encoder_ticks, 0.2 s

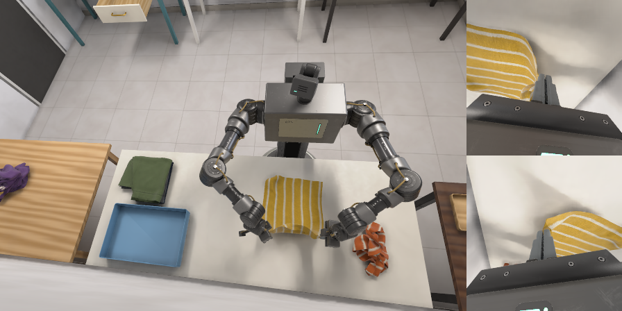R joints 104 21 -113 84 -61 21 32, 599 -144 951, 1 23 -97, -83 -54 -14, 2. L joints 102 20 -109 84 -63 19 66, 589 121 944, 0 -24 -97, 100 -3 0, 2. Torso joints 716. Base. Camera 797 -123 2270, -41 -16 -90, -11 99 -12
3236,2292,762,3001,1354,2285,2413,2,3209,2276,805,3007,1329,2259,2797,2,716,0,0,2048

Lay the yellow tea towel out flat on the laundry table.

3208,2269,746,2938,1376,2267,2381,0,3183,2255,789,2950,1351,2237,2766,0,716,0,0,2048
